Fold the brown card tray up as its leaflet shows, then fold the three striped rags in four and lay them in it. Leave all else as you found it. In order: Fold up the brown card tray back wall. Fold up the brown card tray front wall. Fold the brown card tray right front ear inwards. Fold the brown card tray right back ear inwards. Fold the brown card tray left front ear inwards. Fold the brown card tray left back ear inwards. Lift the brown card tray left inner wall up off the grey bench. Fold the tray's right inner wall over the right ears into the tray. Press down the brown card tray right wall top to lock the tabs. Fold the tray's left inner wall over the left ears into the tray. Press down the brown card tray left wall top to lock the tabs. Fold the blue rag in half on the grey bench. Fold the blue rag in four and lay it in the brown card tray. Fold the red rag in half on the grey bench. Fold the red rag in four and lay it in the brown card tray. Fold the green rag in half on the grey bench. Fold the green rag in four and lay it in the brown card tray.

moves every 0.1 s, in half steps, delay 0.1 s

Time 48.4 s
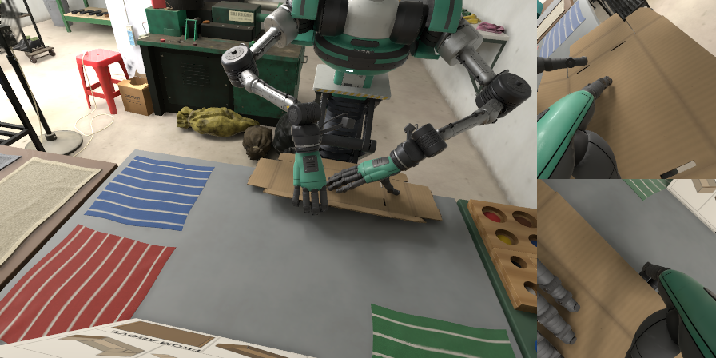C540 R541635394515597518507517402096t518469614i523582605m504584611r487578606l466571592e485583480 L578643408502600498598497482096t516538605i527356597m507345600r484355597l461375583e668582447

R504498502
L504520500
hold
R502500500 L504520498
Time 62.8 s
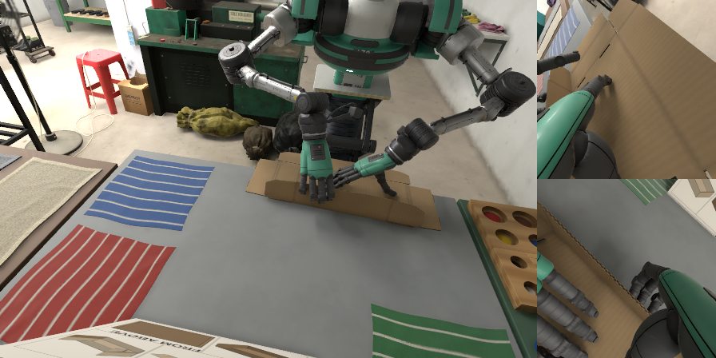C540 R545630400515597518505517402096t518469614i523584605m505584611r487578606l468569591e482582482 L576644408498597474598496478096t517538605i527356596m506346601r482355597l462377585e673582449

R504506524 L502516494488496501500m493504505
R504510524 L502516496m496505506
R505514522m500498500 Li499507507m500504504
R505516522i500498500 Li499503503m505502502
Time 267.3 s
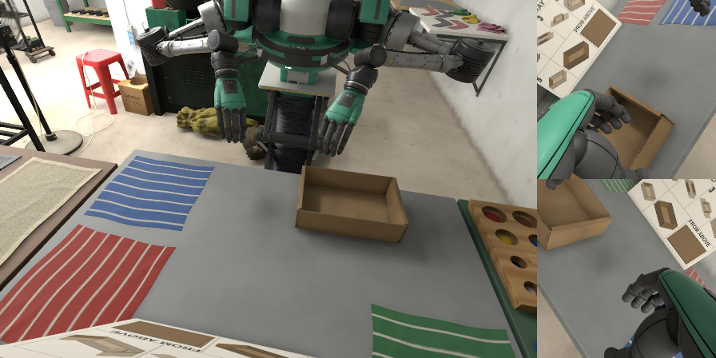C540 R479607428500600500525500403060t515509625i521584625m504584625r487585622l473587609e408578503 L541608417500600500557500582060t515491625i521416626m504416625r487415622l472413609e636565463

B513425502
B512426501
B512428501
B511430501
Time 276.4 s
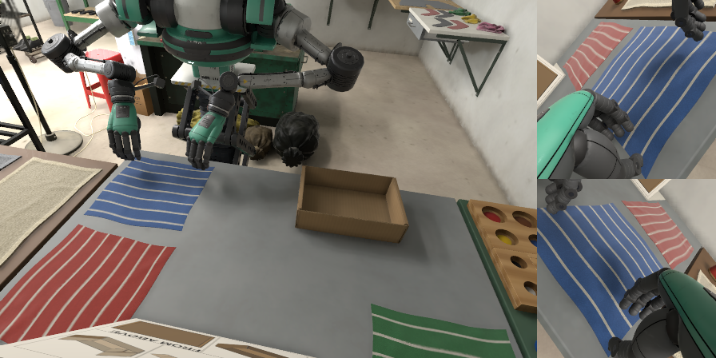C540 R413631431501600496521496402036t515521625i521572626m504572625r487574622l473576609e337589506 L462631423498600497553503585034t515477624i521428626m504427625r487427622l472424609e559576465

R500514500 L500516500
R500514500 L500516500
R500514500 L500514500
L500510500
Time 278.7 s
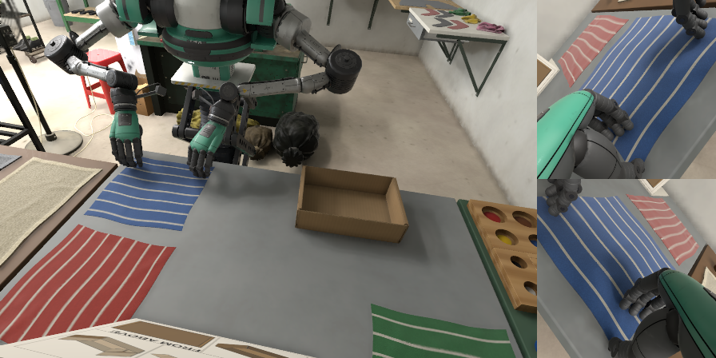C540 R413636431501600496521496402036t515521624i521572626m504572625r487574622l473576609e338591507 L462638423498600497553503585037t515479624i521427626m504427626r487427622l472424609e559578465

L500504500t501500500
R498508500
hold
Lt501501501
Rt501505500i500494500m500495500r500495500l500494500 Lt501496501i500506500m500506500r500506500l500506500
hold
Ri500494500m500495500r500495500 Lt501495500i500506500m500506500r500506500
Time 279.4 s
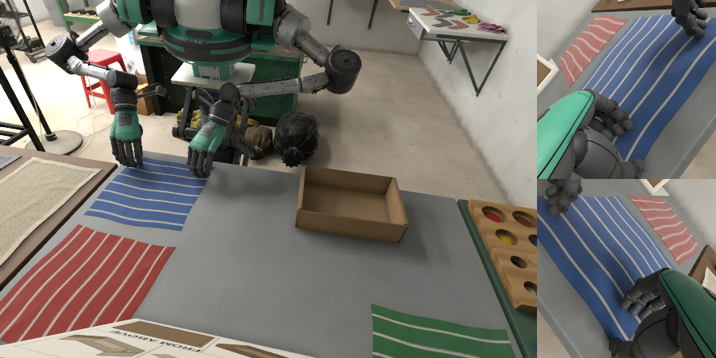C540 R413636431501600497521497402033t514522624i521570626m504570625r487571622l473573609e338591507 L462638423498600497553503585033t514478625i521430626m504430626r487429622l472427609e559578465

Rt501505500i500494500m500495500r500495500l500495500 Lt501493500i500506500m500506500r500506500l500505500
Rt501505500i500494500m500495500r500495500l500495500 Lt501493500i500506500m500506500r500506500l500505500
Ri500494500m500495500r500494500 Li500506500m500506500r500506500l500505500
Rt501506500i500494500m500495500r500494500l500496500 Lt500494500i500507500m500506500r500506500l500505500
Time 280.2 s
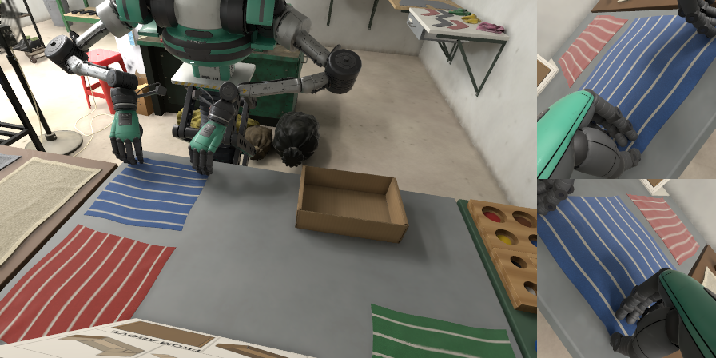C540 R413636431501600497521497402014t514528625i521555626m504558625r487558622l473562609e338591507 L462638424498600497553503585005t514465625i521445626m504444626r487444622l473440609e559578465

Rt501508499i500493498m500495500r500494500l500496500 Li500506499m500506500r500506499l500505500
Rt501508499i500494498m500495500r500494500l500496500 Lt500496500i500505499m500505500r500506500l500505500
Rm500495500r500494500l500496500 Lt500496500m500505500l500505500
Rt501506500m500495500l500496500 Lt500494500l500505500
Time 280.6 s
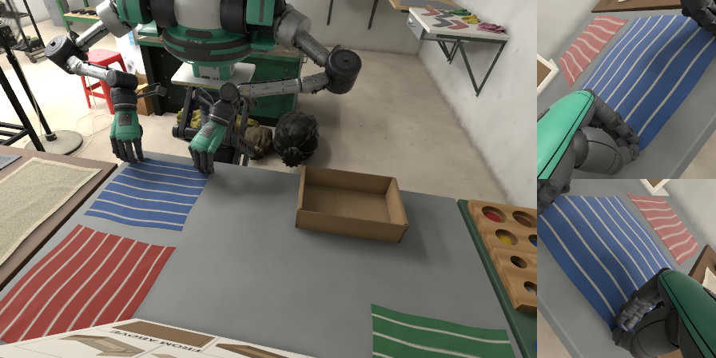C540 R413636431501600497521496402001t515534625i521547624m504552626r487550622l473557609e338591507 L462638423498600497553504585000t515461625i521450625m504450626r487451622l472446609e559578465

Rt500506500m500495500l500496500 Lt500493499l500505500
Rt500507500l500496500 Lt500492499
Rt500508499l500495500 Lt500494498m500503499
Rt500509499i500499500 Lt501490496i499506498m501504498
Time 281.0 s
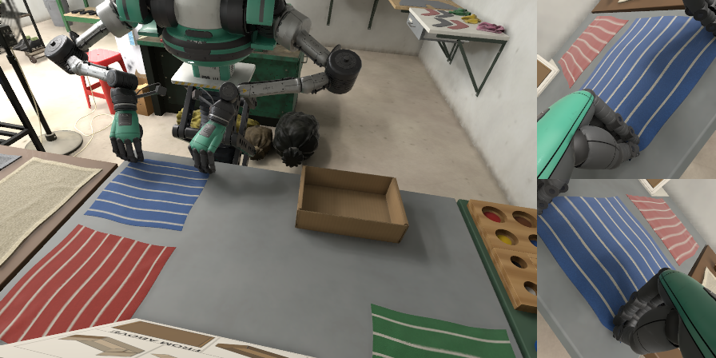C540 R413636431501600496521496402000t514537626i521548625m504548626r487547622l473552609e338591507 L462638423498600497553504585000t515460626i521450626m504451626r487453622l472451609e559578465

Rt501509499 Lt501487495i499508497m501505498
Rt501507498i500499500m500498499
Rt501510496i499496498m501497498 Lm500505498
Rt502516495i499492497m501496498
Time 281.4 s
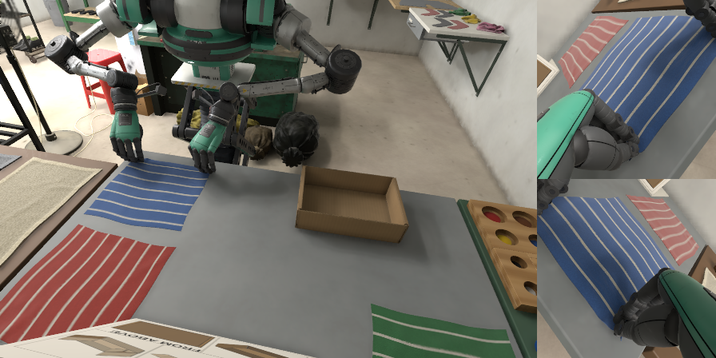C540 R413636431501600496521496402000t514540626i522550625m504548626r487547622l473549609e338591507 L462638423498600497553504585000t515459625i521450626m504452626r487453622l473451609e559578465

hold
Rm500496498
hold
hold
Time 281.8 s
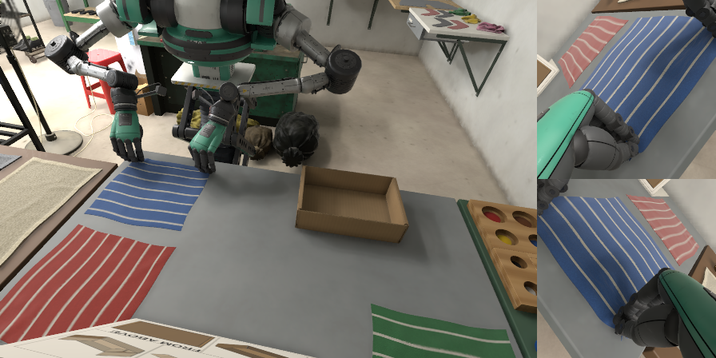C540 R413636431501600496521496402000t514542625i522548625m504547626r487547622l473549609e338591507 L462638423498600497553504585000t515459625i521450626m503453626r487453622l473451609e559578465

hold
hold
hold
R498506500
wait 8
R498504498
hold
hold
R498504500
hold
hold
R498498498t503519493i498490496m501495497 L502498498t502483493i499510496m501505497
R498490498t503521492i498489495 L502490498t502481493i499511496
R498484498 L502486498t502481493
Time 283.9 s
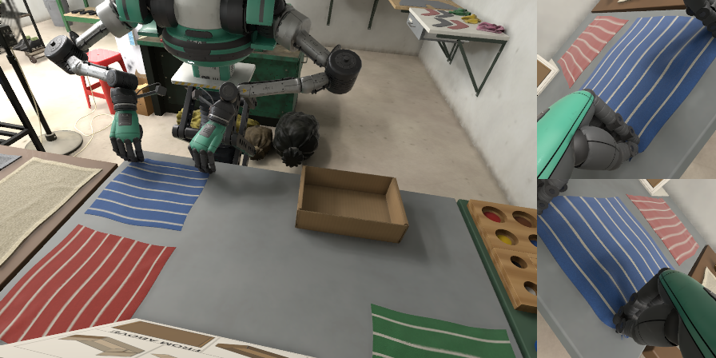C540 R413635431501600496521496402000t514544625i522549625m504547625r487547622l473549609e338590507 L462637423498600497552503585000t514456624i522449626m504455625r487453622l473451609e559578465

R498482498 L500484498i498512495
R500482498 L498482498t502483493
R500482496 L498480498
R500478494e497488488 L498478494
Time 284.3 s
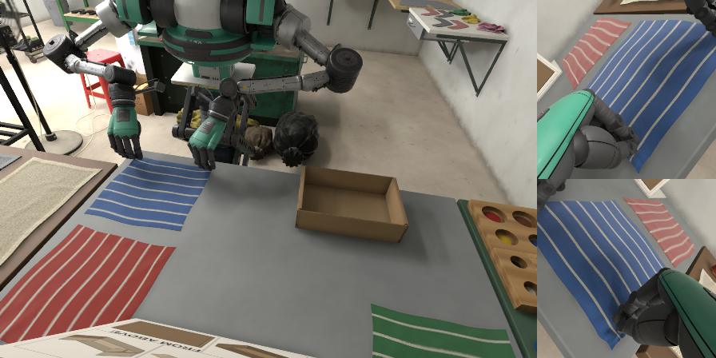C540 R413632430501600496521496402000t514545625i523549625m504547625r487547622l473549609e338590506 L462634423498600497552503585000t514456624i521450625m504455624r487453622l473451609e559577465

R499472492 L501474490
R497468490 L499470490t501501500i500499500m500494501r500496500l500496500
R499470490t501499500i498501500m500503500r500504500l500504500 L499470490i500500499
R498480494 L498480494m500495501
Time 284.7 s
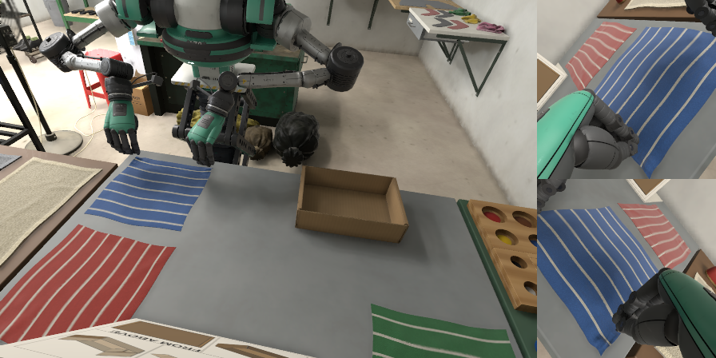C540 R412626428501600496521496402000t515544625i523550626m504548626r487548622l473550609e337587504 L461628421498600497552503585000t515459625i521450626m504452625r487450622l473449609e559575464

Lt501494498i500502499m500499500
Rt501503499i499497499 Lt501495499i500501500
Rt501503499
hold
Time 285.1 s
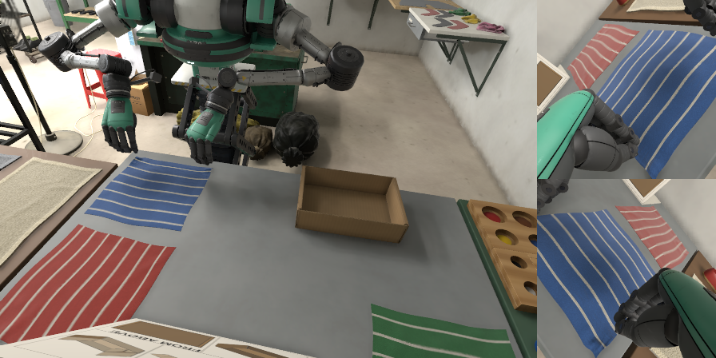C540 R412625428501600496521496402000t515543625i521552626m504550625r487551622l473553609e337587503 L461627420498600497552503585000t514459625i521450626m504450625r487449622l473447609e559575463

Li500500499
Rt500502499i500498499
Lt501497499
Lm501500500
Rt501503498 Lt501497499i500499500m501500500
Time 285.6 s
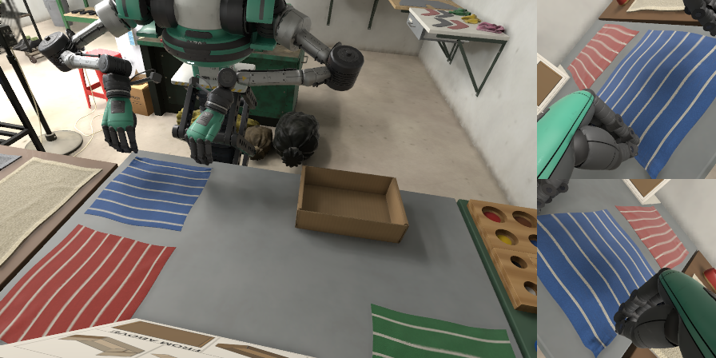C540 R412625428501600496521496402000t514543625i522552626m504550625r487551622l473553609e337587503 L461627420498600497552503585000t514459625i521451625m504450625r487449622l473447609e559575463

Ri500497499m500500499 Lm499500500
Lm499500500
Rt500504499
hold
hold
Rm500499500
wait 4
Ri499498499
Rt500503498
hold
Li501498500
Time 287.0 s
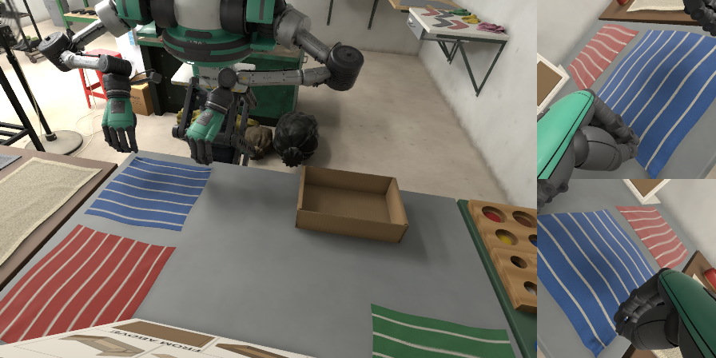C540 R412625428501600496521496402000t514543624i521552625m504549625r487551622l473553609e337587503 L461627420498600497552503585000t514460625i521451625m504450625r487449622l473447609e559575463

Ri500498500 Lt501497498
R502502500t500502499i501500500m500502500r500501500l499501500 L500500502t501499499i501497501m500499500r500499500l500498500
R502504502502500500500t500492501i501509501m499510501r500509501l498509501 L500504504t500508500i501488502m500491501r500491501l498492501
R502508502t500478502i502522502m499522503r500517501l499520501 L500506504t500520501i501477502m500483501r500483501l498480501
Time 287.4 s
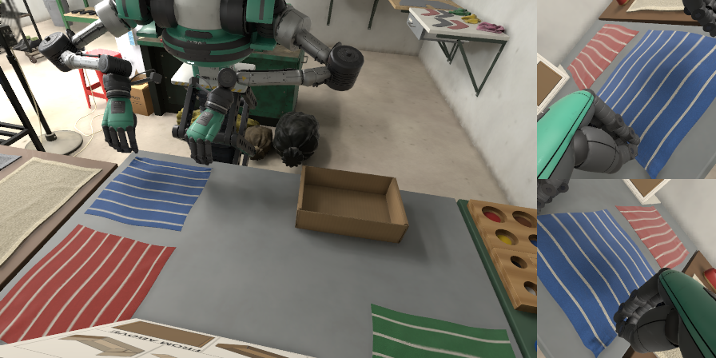C540 R412626428501600497521497402000t514542623i522553626m504552625r487553622l472555609e337587503 L461627421498600497552503585000t514461624i522449626m504448625r487447622l472445609e559575463

R502508504t500472501i500522501m500524502r500521500l500524500 L498508504t500525499i500476500m500479500r500480500l500477500
R504508504502500500500t500479500i499518499m500515500r501514499 L498508504502500498500t501519499i499480498m500480499r501486499
R504508504t500490499i498509498m500510498r500509499l501510499 L498508506r501491499l501490499
R504508504m500505499r500507499 L500508506t501503500r500492499l501495499
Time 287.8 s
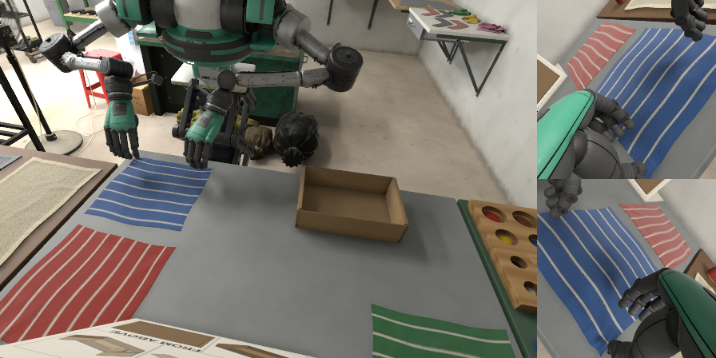C540 R413627429501600498521498402045t514516624i522577626m504574626r488573622l472579609e338588503 L461629421499600498552502585046t514484624i522423626m504424625r488427622l472422610e558575463

R502510504 L500508506502500500500
R504508504502500500500 L500508504t500499500l500499500
R502508504t501501500 L498508504r500499500
R504508504502500500500i500499500 L498508504502500498500
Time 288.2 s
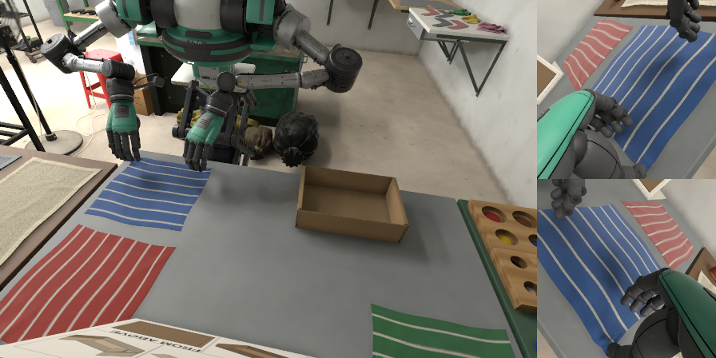C540 R414629429501600499521499402048t514515624i521578625m504578625r487578621l472581609e338589503 L461631422499600499552501585048t515485624i521422626m504422625r487421621l472419609e558576463

R502510504 L498508504
R502508502502500502500 L500508504
R502508502 L500510504
R502510500500500500500 L500510502
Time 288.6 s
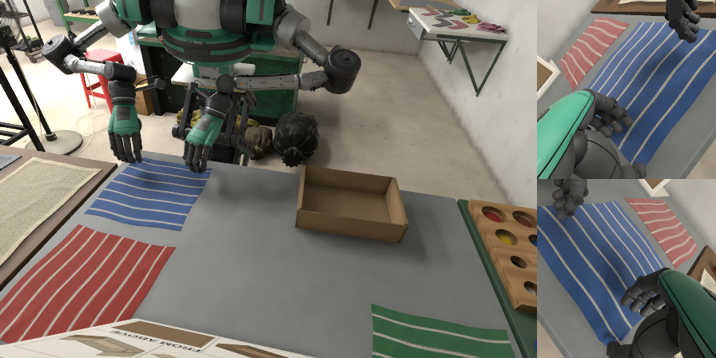C540 R414631430500600500521500402047t515516624i521578626m504578625r487578621l472581609e338589503 L461632423500600500552500585047t515484624i521422626m504422625r487421621l472419609e557577463

R500512500 L500510500
R498510500 L500510500
R500510502 L500510500
R500508500 L500510500
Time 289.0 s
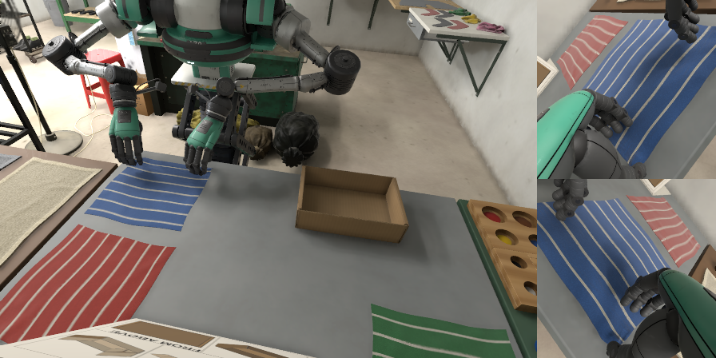C540 R414633430500600500521500402047t515516624i521578626m504578625r487578621l472581609e339590504 L461635423500600500553500585047t515484624i521422626m504422625r487421621l472419609e557578463

hold
R500500500
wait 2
R500502500 L500502500
R500506500 L500506500e500496498
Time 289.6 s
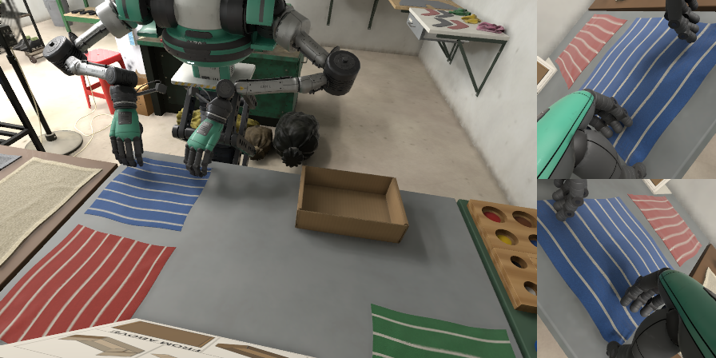C540 R414634430500600500521500402047t515516624i521578626m504578625r487578621l472581609e339590504 L461636423500600500552500585047t515484624i521422626m504422625r487421621l472419609e557578463

R500510500 L500510502
R500510500 L500508500
R500510500 L500510502
R500508500 L500508500
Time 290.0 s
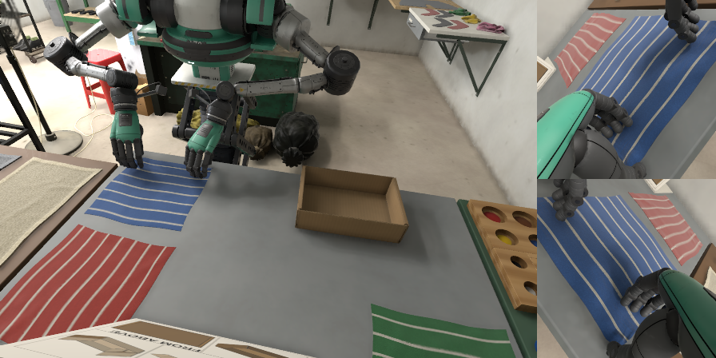C540 R414636430500600500521500402047t515516624i521578626m504578625r487578621l472581609e339591504 L461637423500600500552500585047t515484624i521422626m504422625r487421621l472419609e557578463

L500506500
R500504502
Ri500501500 Li500500499
hold
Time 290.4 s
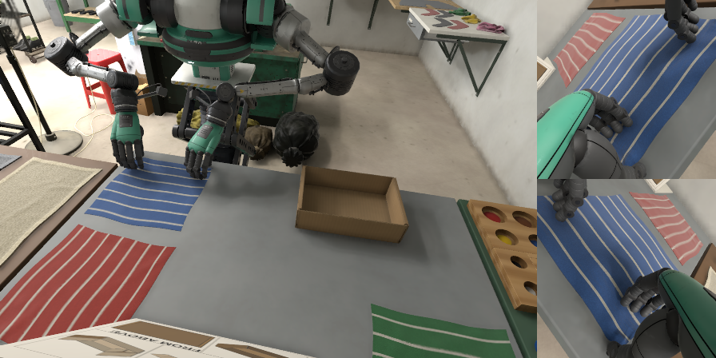C540 R414636430500600499521499402047t515516624i521578625m504578625r487578621l472581609e339591505 L461638423500600500552500585047t515484624i521422625m504422625r487421621l472419609e557578463

Li500501500
R500504500502500500500t500505500i500495500m500495500r500495500l500495500 Lt500496500i500505500m500504500r500505500l500505500
R500506498504500500500 L500504498502500498500
R502506496506500500500i500495500m500495500r500495500l500495500 L498504496m500504500r500505500l500505500
Rt500504500i500495500m500495500r500495500l500495500 L498504496502500498500t500496500i500504500m500504500r500505500l500505500
R500508498i500495500m500495500r500495500l500495500 L498504496t500497500i500504500m500504500r500505500l500505500
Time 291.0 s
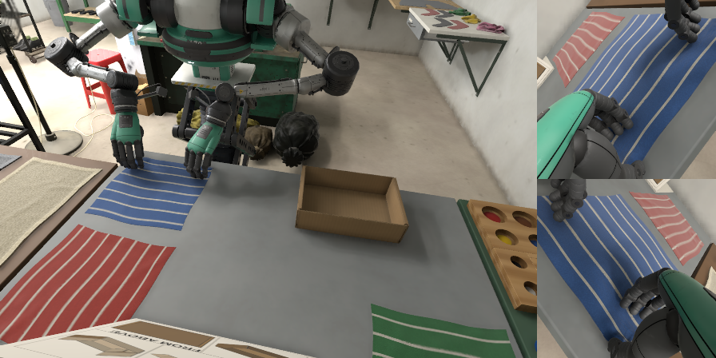C540 R414636429500600501521501402037t515521624i521573625m504573625r488573621l472575609e340591503 L460638423500600501553499585039t515481624i521427625m504426625r488427621l472425609e556579463

Rt500503500i500495500m500495500r500495500l500495500 Lt500497501m500504501r500505500l500505500
R498508498502500502500t500504500i500495500m500495500r500495500l500495500 L500506498t500496500i500503500m500504500r500505500l500505500
Ri500495500m500495500r500495500l500495500 L500506498t500496500i500503500m500504500r500505500l500505500
R500506498t500504500i500495500m500495500r500495500l500495500 L498506496t500495500i500503500m500505500r500505500l500505500
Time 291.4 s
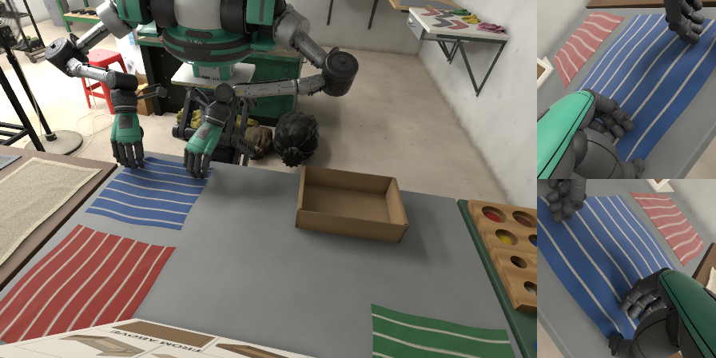C540 R415636429500600501521500402028t515524624i521568625m504567625r488567621l472569609e340591503 L460638422500600501553499585033t515478625i521430625m504431625r488433621l472431609e556579462

R500508498t500504500i500495500m500495500r500495500l500495500 Lt500495500i500503500r500505500l500505500
R498508498t500504500i500495500m500495500r500495500l500495500 L498506496t500495500i500503501m500504501r500505500l500505500
R498508498t500504500i500495500m500495500r500495500l500495500 L500506496t500494499i500503500m500505500r500505500l500505500
R498508498t500504500i500495500m500495500r500495500l500495500 L500506496t500493499i500504500m500505500r500505500l500505500
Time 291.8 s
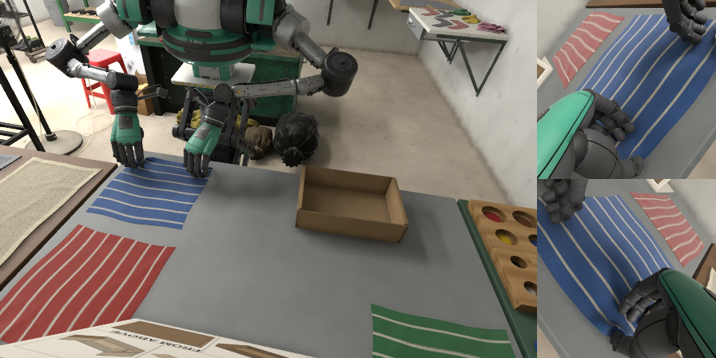C540 R415636428500600501521501402019t516529624i521564626m504561625r488561622l472563609e340592502 L459638422501600501553499585024t515474625i521434625m504436625r488439621l472437609e555579462

R498508498t499504500i500494500m500495500r500495500l500495500 L500506496t500495500i500504500m500505500r500505500l500505500
R498508498t499505500i500494500m500495500r500495500l500495500 Lt500496500m500505500r500505500l500505500
R498508498t500505500i500494500m500495500r500495500l500495500 L500506498t500497500i500504500m500505500r500505500l500506500
R498508498t500505500i500493499m500495500r500495500l500494500 L500506498t500496500i500504500m500505500r500505500l500506500
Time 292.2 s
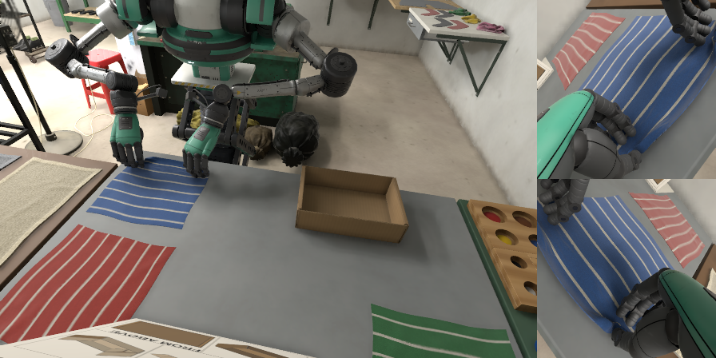C540 R415636427500600501521501402010t515533624i521559626m504556625r488555622l472557609e341592502 L459638421500600501553499585014t515469624i521438625m504441625r487444622l472443609e555579462

Rt500505500i500493499m500495500r500495500l500494500 L500506498t500496500i500504500m500505500r500505500l500506500
R498508500t500505500i500493499m500495500r500495500l500495500 L500506498t500496500i500504500m500505500r500505500l500505500
Rt500506500m500495500r500496500 Lt500495500i500504500m500505500r500504500
Ri500499499 Lt500495500i500504500m500505500
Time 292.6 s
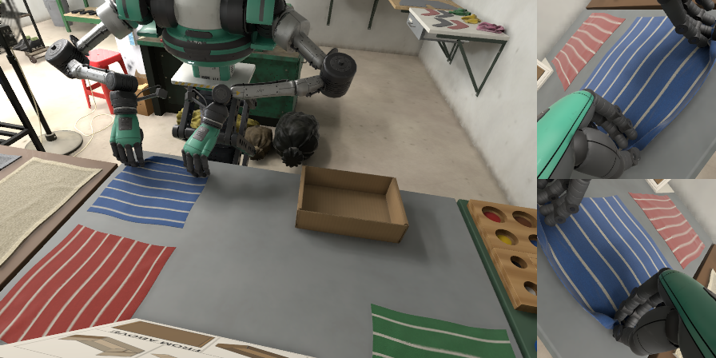C540 R415636426500600501521501402000t515536625i521553626m504550626r487549622l472550609e341592501 L458638420500600501553499585005t515465624i521444625m504447625r487451622l472450610e554579461

Rt500509498i499495499m501497499 Lt500494500i500504500m500505500
Rt501513496i499492498m501495498 Lt500494500i500504500m500503500
Rt501515495i499490497m501495497 Lt500493500i500505500m500500499
Lt500497499i500505499
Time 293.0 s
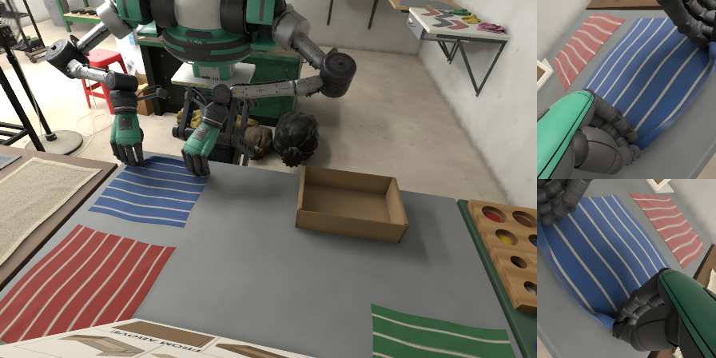C540 R415636427500600501521501402000t515538626i521553626m504549626r487547622l472549609e341592501 L458638420500600501553499585000t515462626i521447626m504449626r487453622l472451609e554579461

Ri499491497 Li500506498
Rm500494498 Lt500491497i499504498m501504499
Lt501486496i499506498m501505499
Rt501515495 Lt501484495m501505498
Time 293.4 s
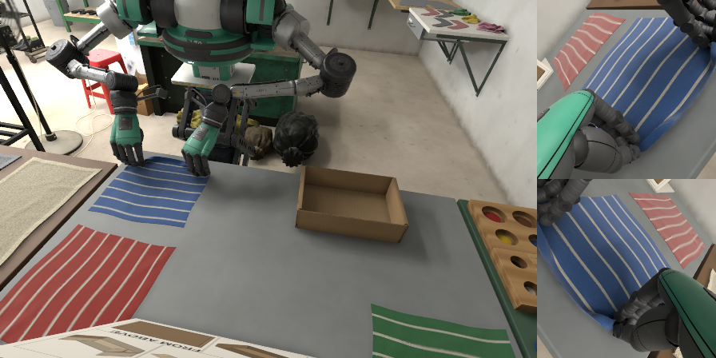C540 R415636427500600501521501402000t515538626i522552626m504549626r487547622l472549609e341592501 L458638420500600501553499585000t515462625i522448626m504449626r487453622l472451609e554579461

Ri499491497 Lm500505498
Li499507497
R496506500t502520493i498489496m501494497 L502504498t501482493i498509496m500507497
R496498500t502522491i498488495m501493496 L504498498t502480492i498510496
R496492500t502523491 L504492498t502480492
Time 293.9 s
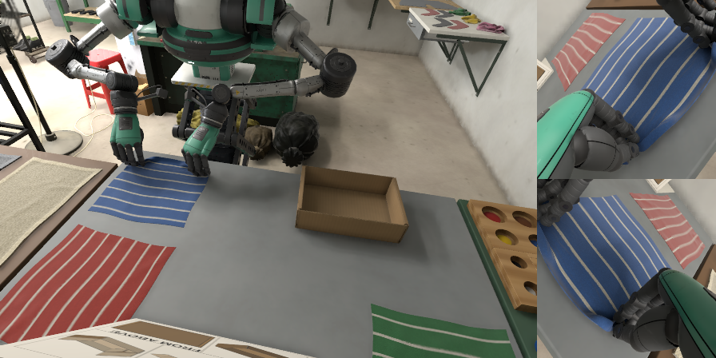C540 R415636427500600501521501402000t515537626i521552626m503548626r487547622l472549609e341592501 L459638420501600501553499585000t515459625i521448626m503449626r487453622l472451609e554579461

R496486498 L502488498i499511496
R498482498 L500484498
R498480498t502522492 L500482498
R498478498 L502478496
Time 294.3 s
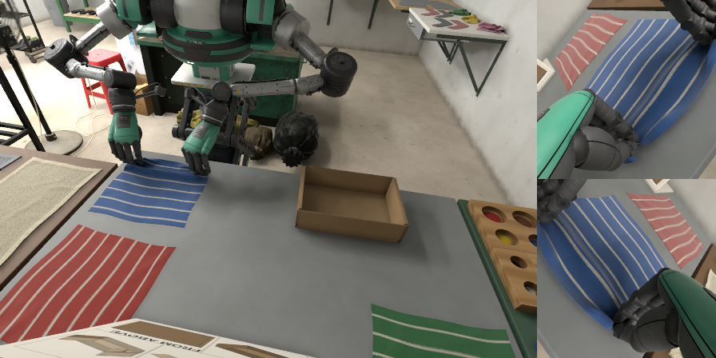C540 R414633426500600502521502402000t515538625i521552626m503548626r487547622l472549609e341591501 L459635420501600501553499585000t514453623i521448626m504451625r487453622l472451609e555578461

R498474494 L501474490
R497470490 L501468486
R495468488 L499468486
R495466488 L499466486t502493498i499507497m501501499r500496500l500496500
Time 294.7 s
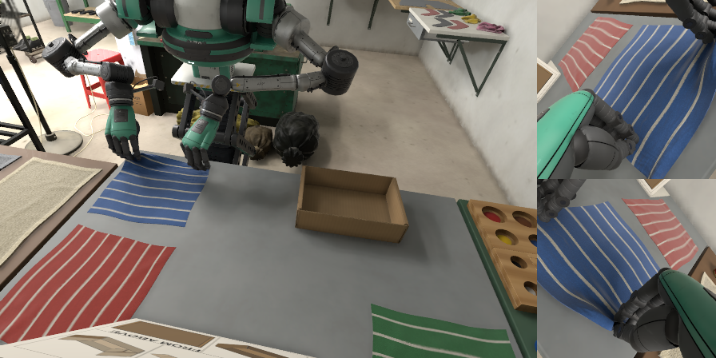C540 R414628425500600502521502402000t515538625i521552626m503548626r487547622l472549609e341589499 L459630418501600501553499585000t514453623i521448626m504451625r487453622l472451609e555576460

R497466490 L499468486
R497474492 L501474488
R498486496 L500486494t501497498i500505498m500501499
Re498492498 Lt501501500i500503499m499500500
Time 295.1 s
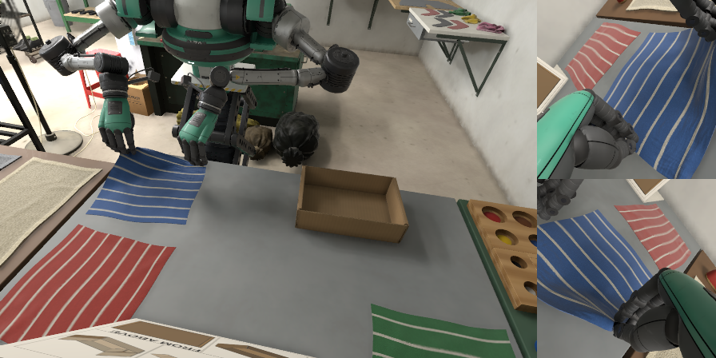C540 R413622423500600502521502402000t515538625i521552626m503548626r487547622l472549609e341588497 L459624415501600501553499585000t514454623i521447626m504450626r487449622l473448609e554574459

Lt501501499
Lt500500499i500503499
hold
hold
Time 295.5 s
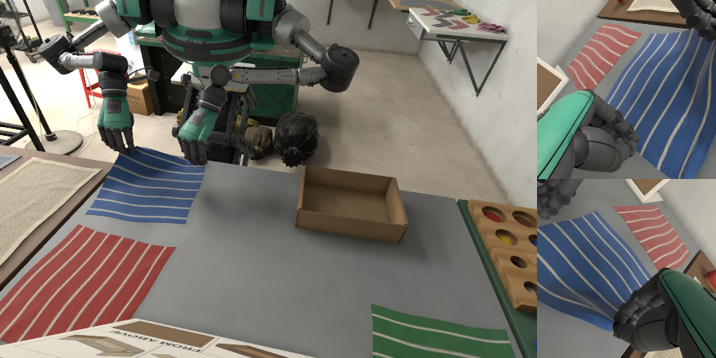C540 R413622423500600502521502402000t515538625i521552626m503548626r487547622l472549609e341587497 L459624415501600501552499585000t514456623i522447626m503450625r487449622l472447610e554574459

L500502504t500502500i500499500m500497500r500497501l499497501
L497506508t500517502i501486502m500488501r499487502l497487502
L495508510500498500500t500532502i502475502m498469502r500476501l499472501
L493508512t500534501i500470500m501468500r500472500l501474500
L495506512500498500500i499481499r501481499l502482499
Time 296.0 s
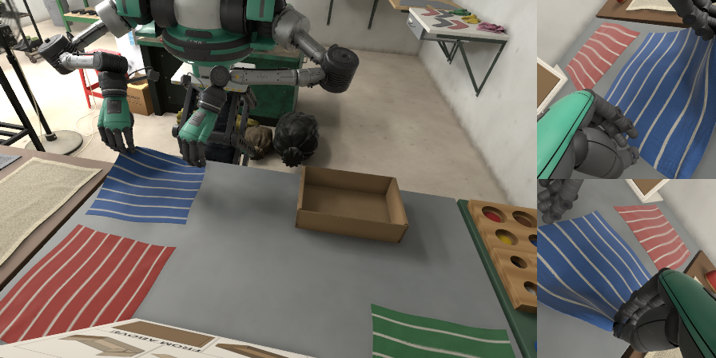C540 R413622423500600502521502402000t515538625i521552626m503548626r487547622l472549609e340587497 L458625416501600501552499586031t514477625i523430628m502430627r487432623l470428612e554575459

L495506510500498500500t501511499i498488498r501489499l502489498
L495506510r500493499l501493498
L495508510500498500500e496498496
L495508510t500500501i500500499
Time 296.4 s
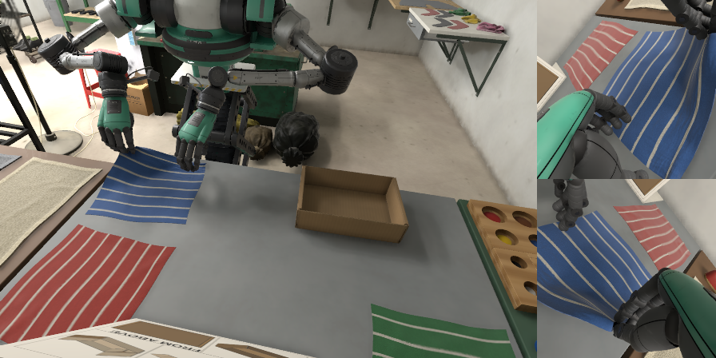C540 R413622423500600502521502402000t515538625i521552626m503548626r487547622l472549609e340587497 L458626418501600501551499586063t515493624i521414626m504415626r488416622l473413610e553576459

L495508510500498500500
L495508512
L495508512500498500500t500499500
L495506510500498500500
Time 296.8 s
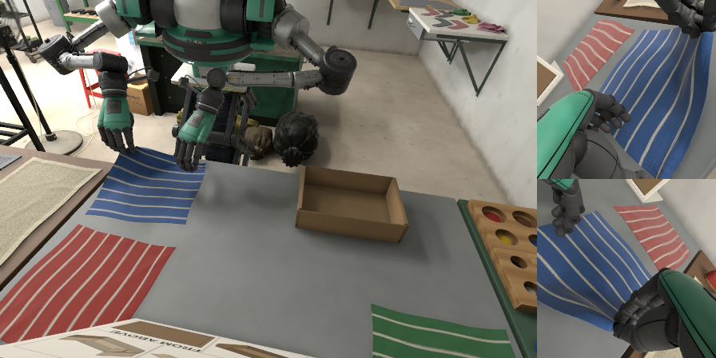C540 R413622423500600502521502402000t515538625i521552626m503548626r487547622l472549609e340587497 L456628421501600501550498587063t515493625i521414625m504414626r487413622l473412609e553576458

L495508510
L495508510500498500500
L495508510
L496512506
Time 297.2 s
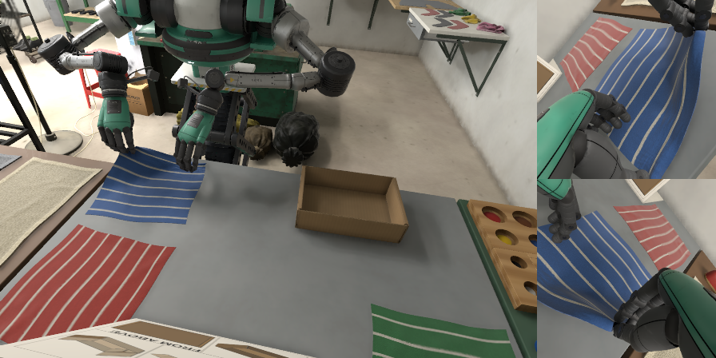C540 R413622423500600502521502402000t515538625i521552626m503548626r487547622l472549609e340587497 L455630423501600501548499587063t515492625i521414625m504414626r487413622l473412609e552578458

L498516502
L500518500
L500518500
L500520500
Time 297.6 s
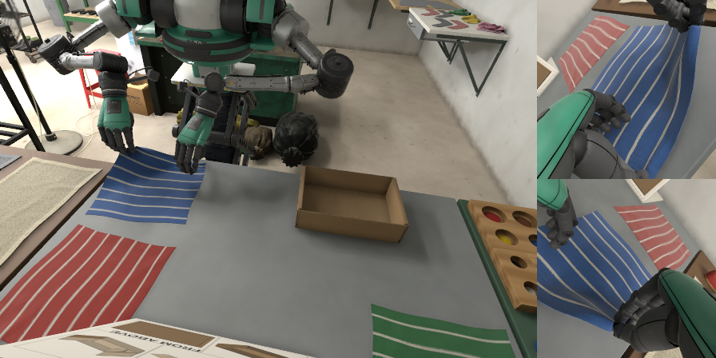C540 R413622423500600502521502402000t515538625i521552626m503548626r487547622l472549609e340587497 L455633423501600501548499587063t515492625i521414625m504414626r487413622l473412609e552579459

L500520500
L500516500
L500514500
L500512500
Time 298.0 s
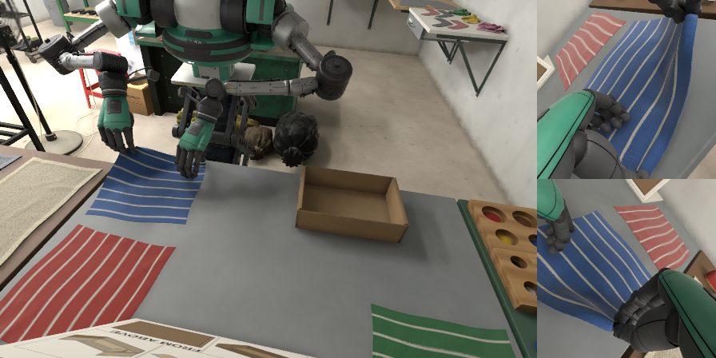C540 R413622423500600502521502402000t515538625i521552626m503548626r487547622l472549609e340587497 L455637423501600501548499587063t515492625i521414625m504414626r487413622l473412609e551581459

L500510500
L500506500
Lm500499500
hold
